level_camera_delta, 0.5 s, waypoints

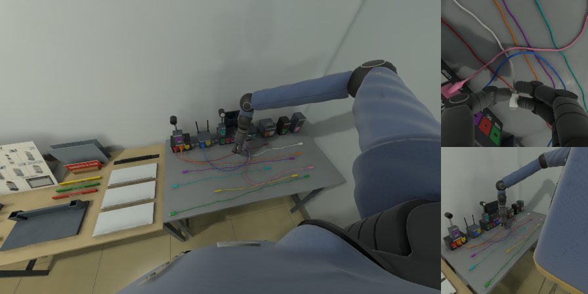R 122 774 618, -3 100 0, -44 -1 -90, 6, tips 0 -16 158, 15 9 160, -15 16 160. Base. Head -12 50. Camera 1625, 0 77 64, 100 0 0

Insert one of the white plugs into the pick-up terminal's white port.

R574493537495576504494t500520487i500484490m500483490 B500500500
